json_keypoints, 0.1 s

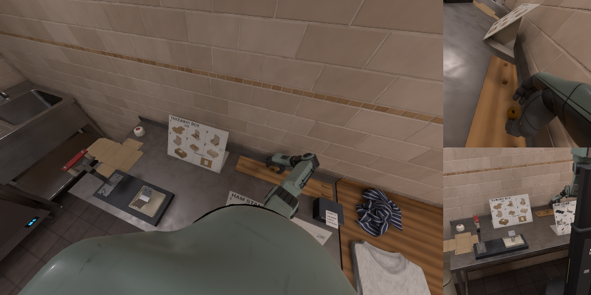R 677 -90 44, 2 5 -100, 38 92 5, 51, tips 20 20 149, 31 91 150, 8 91 150, -13 48 80. Base. Head 24 53. Camera 98 30 913, 55 24 -80, 41 -91 0
{"arm": {"points": [675.0, -95.6, 163.8, 663.6, -123.0, 42.2, 690.6, -57.3, 45.6], "thumb": [19.8, 20.4, 149.0], "index": [30.8, 90.5, 150.1], "middle": [8.2, 90.6, 149.8], "ring": [-13.3, 48.5, 80.0]}, "base": [0.0, 0.0, 0.000], "head": [0.418, 0.925]}

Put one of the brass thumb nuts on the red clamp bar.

{"arm": {"points": [675.6, -95.0, 150.7, 666.3, -118.8, 29.3, 690.0, -61.0, 32.3], "thumb": [19.8, 23.6, 149.0], "index": [30.8, 84.5, 150.1], "middle": [8.2, 85.6, 149.8], "ring": [-13.3, 47.7, 79.5]}, "base": [0.1, 0.0, 0.000]}
